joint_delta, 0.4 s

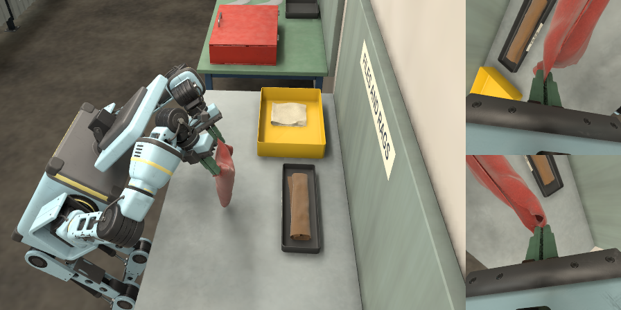R joints 162 30 -76 85 95 -107 -19, 537 -162 361, 52 2 -86, 83 -25 50, 2. L joints 155 27 -78 99 93 -95 2, 524 71 281, 53 -13 -84, -82 -33 -47, 3. Torso joints 297. Base. Camera 704 -1144 1276, -9 75 -65, 100 9 -3

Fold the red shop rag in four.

R496491487524493513439503 L529512504438510437309497 B500500500
